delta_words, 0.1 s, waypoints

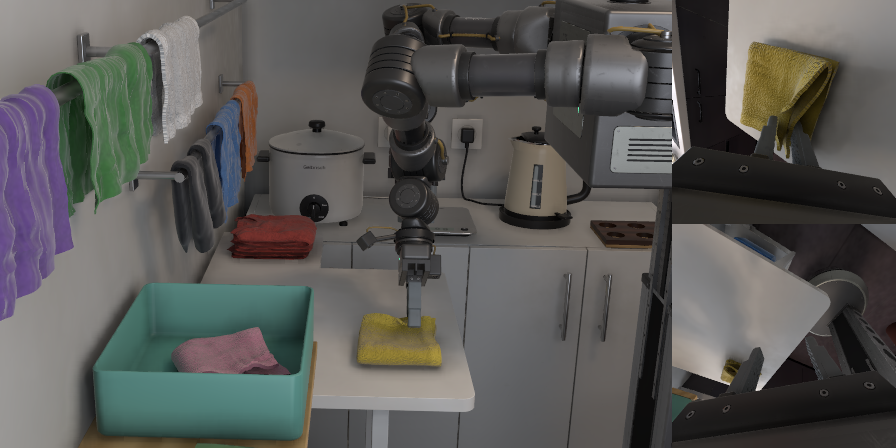R 163 515 1698, 0 95 -31, 78 19 59, 60. L 138 607 1399, -2 83 -56, 2 56 83, 20. Base. Camera 645, 0 30 95, 100 -1 0

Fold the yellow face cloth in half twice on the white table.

R near 1 tipaway 0 L away 29 tipaway 2
